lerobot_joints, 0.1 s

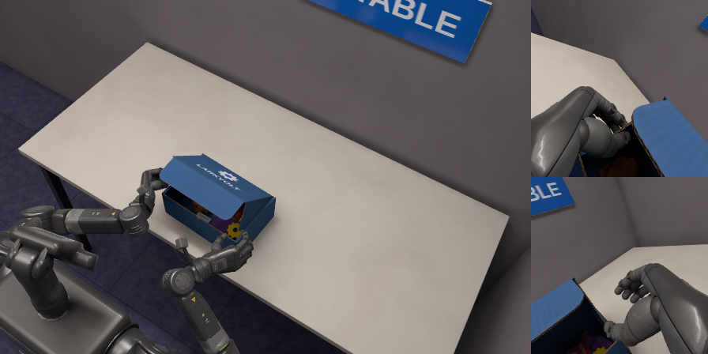R joints 27 26 -49 136 -35 -98 119, 464 -140 1001, 84 30 -45, 42 -88 21, 44, tips 15 18 124, 21 76 126, 4 76 125, -13 77 122, -28 79 109. L joints 41 32 -58 117 -25 -90 152, 555 160 968, 90 -30 -30, -31 -95 0, 0, tips 15 -38 124, 21 -52 125, 4 -52 125, -13 -49 121, -27 -48 109. Torso joints 283. Base. Camera -141 -565 2297, 52 29 -81, 54 -84 4
{"right_j1.pos": 27.1, "right_j2.pos": 25.7, "right_j3.pos": -48.8, "right_j4.pos": 135.8, "right_j5.pos": -35.0, "right_j6.pos": -97.7, "right_j7.pos": 119.3, "right_grip.pos": 45, "right_thumb_x.pos": 14.7, "right_thumb_y.pos": 17.8, "right_thumb_z.pos": 124.1, "right_index_x.pos": 20.9, "right_index_y.pos": 76.4, "right_index_z.pos": 125.6, "right_middle_x.pos": 3.8, "right_middle_y.pos": 76.5, "right_middle_z.pos": 125.4, "right_ring_x.pos": -12.6, "right_ring_y.pos": 76.9, "right_ring_z.pos": 121.7, "right_little_x.pos": -27.7, "right_little_y.pos": 79.1, "right_little_z.pos": 109.5, "left_j1.pos": 40.5, "left_j2.pos": 32.0, "left_j3.pos": -57.5, "left_j4.pos": 116.7, "left_j5.pos": -24.8, "left_j6.pos": -90.2, "left_j7.pos": 152.5, "left_grip.pos": 0, "left_thumb_x.pos": 15.5, "left_thumb_y.pos": -37.7, "left_thumb_z.pos": 124.0, "left_index_x.pos": 21.2, "left_index_y.pos": -51.6, "left_index_z.pos": 125.3, "left_middle_x.pos": 4.3, "left_middle_y.pos": -51.7, "left_middle_z.pos": 125.1, "left_ring_x.pos": -13.1, "left_ring_y.pos": -49.2, "left_ring_z.pos": 120.8, "left_little_x.pos": -27.4, "left_little_y.pos": -48.2, "left_little_z.pos": 108.6, "t1.pos": 283.1, "forward.pos": 0.0, "left.pos": 0.0, "turn_left.pos": 0.0}

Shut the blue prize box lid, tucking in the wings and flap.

{"right_j1.pos": 28.9, "right_j2.pos": 28.8, "right_j3.pos": -47.8, "right_j4.pos": 138.9, "right_j5.pos": -29.6, "right_j6.pos": -97.5, "right_j7.pos": 113.1, "right_grip.pos": 54, "right_thumb_x.pos": 14.7, "right_thumb_y.pos": 11.8, "right_thumb_z.pos": 124.1, "right_index_x.pos": 20.9, "right_index_y.pos": 81.4, "right_index_z.pos": 125.6, "right_middle_x.pos": 3.8, "right_middle_y.pos": 81.5, "right_middle_z.pos": 125.4, "right_ring_x.pos": -12.6, "right_ring_y.pos": 81.9, "right_ring_z.pos": 121.7, "right_little_x.pos": -27.7, "right_little_y.pos": 84.1, "right_little_z.pos": 109.5, "left_j1.pos": 40.6, "left_j2.pos": 32.1, "left_j3.pos": -57.5, "left_j4.pos": 116.5, "left_j5.pos": -24.4, "left_j6.pos": -90.1, "left_j7.pos": 152.4, "left_grip.pos": 0, "left_thumb_x.pos": 17.3, "left_thumb_y.pos": -53.5, "left_thumb_z.pos": 118.0, "left_index_x.pos": 20.1, "left_index_y.pos": -43.2, "left_index_z.pos": 121.9, "left_middle_x.pos": 3.9, "left_middle_y.pos": -48.3, "left_middle_z.pos": 123.0, "left_ring_x.pos": -12.5, "left_ring_y.pos": -46.5, "left_ring_z.pos": 119.5, "left_little_x.pos": -27.3, "left_little_y.pos": -48.1, "left_little_z.pos": 108.5, "t1.pos": 283.1, "forward.pos": -0.1, "left.pos": 0.0, "turn_left.pos": 0.0}
